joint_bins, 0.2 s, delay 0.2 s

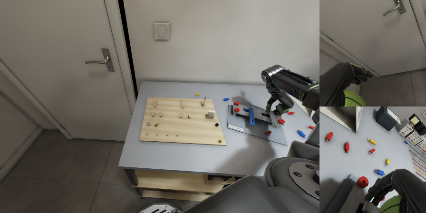R joints 68 81 -81 56 61 -93 111, 281 -749 77, -5 5 -100, -71 -71 0, 15, tips 15 31 125, 24 61 125, 6 61 126, -10 43 56, -22 41 51. L joints -2 120 34 125 105 -70 50, 377 272 376, 0 0 -100, -100 0 0, 96, tips 15 12 123, 21 -106 124, 4 -106 125, -13 -107 122, -28 -104 102. Torso joints 405. Base. Head -23 46. Camera 95 -33 575, 64 -27 -72, -39 -92 0

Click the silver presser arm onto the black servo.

127 128 128 127 128 129 128 1 129 134 124 128 125 126 128 125 126 128 128 128 128 128 128 128 128 128 128 128 128 128 255 128 128 128 128 128 128 128 128 128 128 128 128 128 128 128 128 128 128 128 128 128
